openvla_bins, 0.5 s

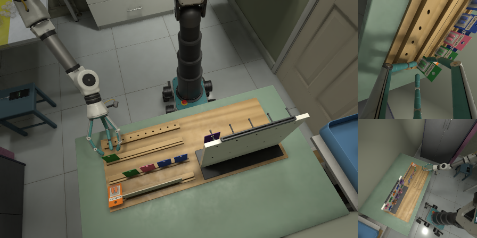R -285 124 889, 23 93 27, 15 24 -96, 40, tips 0 -9 200, 30 18 200, -31 18 200. Base. Camera 889, -4 -44 -90

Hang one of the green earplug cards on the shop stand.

131 139 127 128 128 129 59 128 128 128 128 128 128 128 128 128 128 128 128
